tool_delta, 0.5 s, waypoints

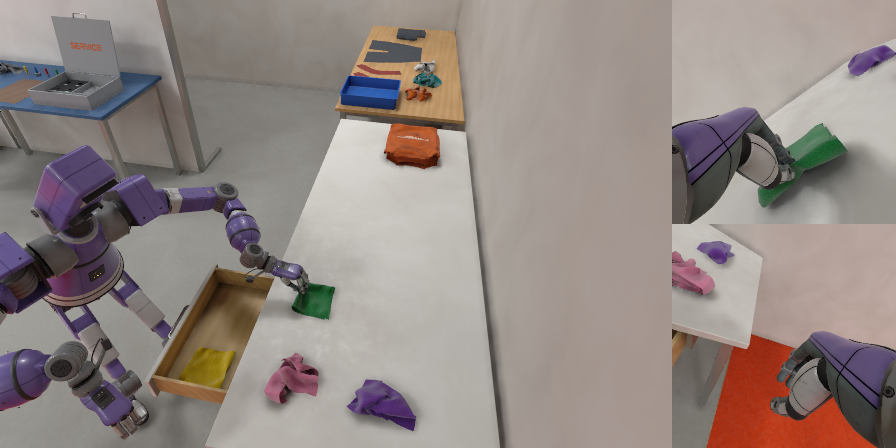R -499 1023 420, 0 100 0, 83 0 -56, 22, tips 15 28 124, 21 65 125, 4 66 125, -12 66 122. L -103 1118 916, 44 89 -8, -88 45 16, 0, tips 15 -36 124, 22 -51 126, 6 -51 126, -12 -47 122. Base. Camera 1956, 1 66 75, 100 -2 0

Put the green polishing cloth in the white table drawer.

R501501499500500500501t500500500i500500500m500500500r500499500 L499500501500501501500t505462481i496523488m499513493r500500500 B428463501
